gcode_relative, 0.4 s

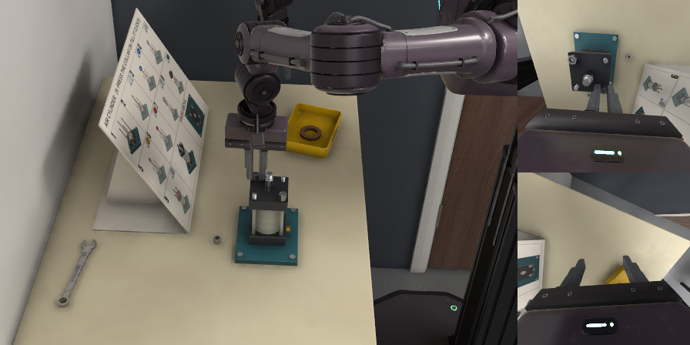R 448 -285 934, 0 0 -100, -91 -43 0, 70. L 465 132 996, 0 0 -100, 100 -4 0, 12. Base. Camera 424 1305 1995, 2 -76 -65, -100 -4 2

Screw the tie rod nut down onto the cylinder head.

T2 G91 G1 X-0.1 Y-0.2 Z-0.3 A0.2 B0.1 C-51.4 S0.0
